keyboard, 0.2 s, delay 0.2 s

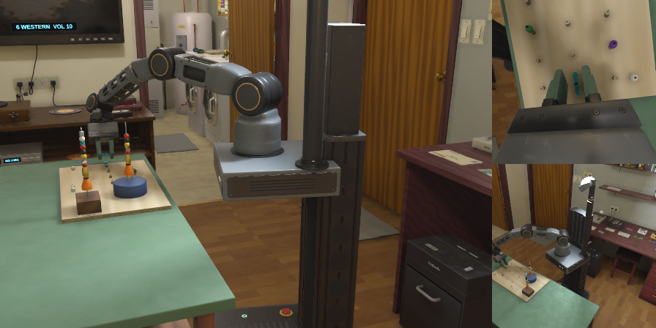R -462 456 1607, 21 74 -63, -94 -1 -33, 27. Base. Camera 516, 0 29 96, 100 0 0

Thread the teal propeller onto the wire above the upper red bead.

> f4
